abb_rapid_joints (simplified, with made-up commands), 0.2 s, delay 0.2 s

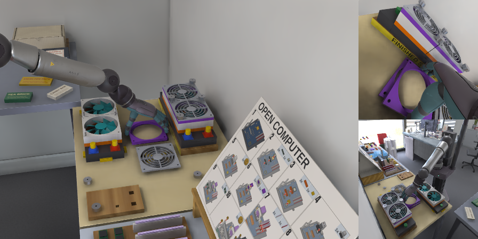R joints -39 40 -30 84 -6 28 32, 662 143 18, 1 -9 -100, 99 -16 3, 96, tips 15 -21 119, 21 113 120, 4 113 122, -12 112 119, -28 108 100. Torso joints 501. Base. Camera 245 -1001 848, 36 76 -54, 91 -41 2
MoveAbsJ [-38.9,39.7,-30.4,83.8,-5.7,27.7,32.0], v10, fine, tool0;
g_MoveTo 96.0;
Set_thumb [14.9,-21.4,118.7];
Set_index [21.0,113.5,120.3];
Set_middle [4.1,112.6,122.1];
Set_ring [-12.4,111.5,119.3];
Set_little [-27.7,107.6,100.1];
Set_torso [501.1];
Set_base [0.0,0.0,0.0];

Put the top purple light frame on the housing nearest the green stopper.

MoveAbsJ [-38.8,39.2,-30.3,83.4,-5.7,28.6,31.7], v10, fine, tool0;
Set_thumb [15.2,-13.7,120.6];
Set_index [21.0,107.4,122.7];
Set_middle [4.1,109.3,122.9];
Set_ring [-12.4,109.8,120.3];
Set_little [-27.8,104.0,102.5];
Set_base [0.2,0.1,0.0];
